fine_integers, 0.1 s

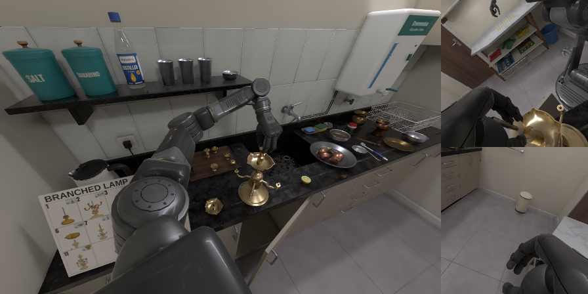R 96 -733 221, 9 32 -94, 96 -27 0, 19, tips 15 30 124, 23 64 125, 7 64 125, -10 40 66, -22 39 59. L 428 367 301, 0 -1 -100, 16 99 0, 16, tips 16 -32 124, 24 -62 126, 6 -63 125, -10 -43 56, -22 -42 51. Base. Head 57 38. Camera 35 71 665, 43 66 -62, 84 -54 0
9579,-73251,22108,-23244,-17552,-3996,1927,1507,2982,12378,2318,6408,12523,652,6409,12546,-1014,4034,6579,-2177,3938,5940,42754,36703,30129,2535,31271,-76,1598,1583,-3155,12400,2375,-6214,12551,635,-6292,12508,-1046,-4270,5567,-2213,-4202,5078,0,0,0,9983,6631

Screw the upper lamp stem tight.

9607,-73260,22095,-23245,-17559,-3983,1929,1520,2975,12381,2321,6326,12526,633,6397,12468,-1023,4027,6543,-2159,3869,5870,42832,36678,30129,2540,31272,-70,280,1583,-3055,12400,2375,-6313,12551,635,-6392,12508,-1066,-4288,5532,-2173,-4207,5090,2,-3,-2,9979,6631
